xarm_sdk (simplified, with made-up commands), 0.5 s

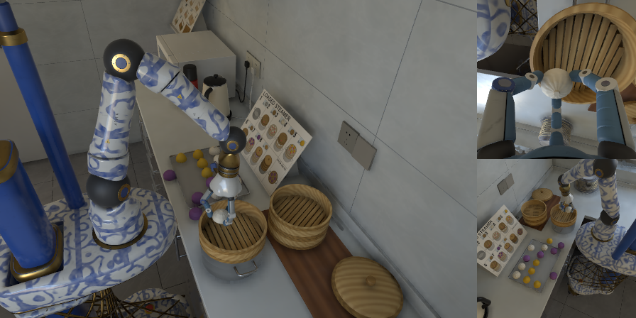R 350 -90 210, -17 -11 -98, 89 -44 -11, 47, tips 0 -32 146, 28 16 147, -27 16 146. Base. Camera 121 -741 968, 31 72 -62, 93 -37 3
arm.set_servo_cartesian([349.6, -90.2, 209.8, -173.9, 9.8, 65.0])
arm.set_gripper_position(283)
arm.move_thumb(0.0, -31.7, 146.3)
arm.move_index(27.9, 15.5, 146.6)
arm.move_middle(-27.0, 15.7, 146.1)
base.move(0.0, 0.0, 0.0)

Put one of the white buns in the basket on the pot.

arm.set_servo_cartesian([349.8, -119.3, 177.4, -173.4, 11.1, 66.9])
arm.set_gripper_position(195)
arm.move_thumb(0.0, -27.4, 145.1)
arm.move_index(22.3, 12.0, 145.1)
arm.move_middle(-22.1, 12.5, 145.0)
base.move(0.1, -0.1, 0.0)
